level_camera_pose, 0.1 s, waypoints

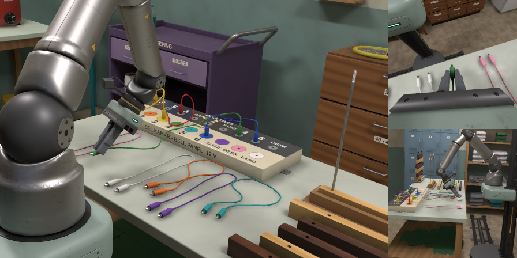R -208 505 1096, -52 77 -36, -56 0 83, 11. Camera 573, 2 37 93, 100 -6 0
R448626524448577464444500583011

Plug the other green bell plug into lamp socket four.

R455611535471592475435500576000
